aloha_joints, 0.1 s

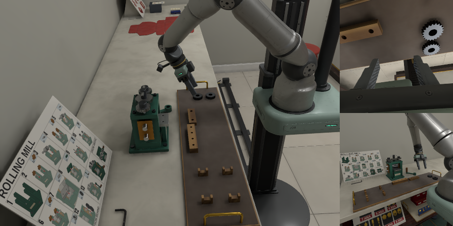R joints 73 41 -47 109 21 69 -33, -102 -363 113, 7 44 -89, -99 15 0, 58. Torso joints 513. Base. Camera 973 -439 718, -83 -3 -56, 1 100 -7
[1.275, 0.716, -0.820, 1.907, 0.374, 1.206, -0.577, 0.53, 0.513, 0.000, 0.000, 0.000]

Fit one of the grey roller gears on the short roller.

[1.324, 0.824, -0.786, 1.894, 0.256, 1.182, -0.718, 0.53, 0.513, 0.000, 0.000, 0.000]
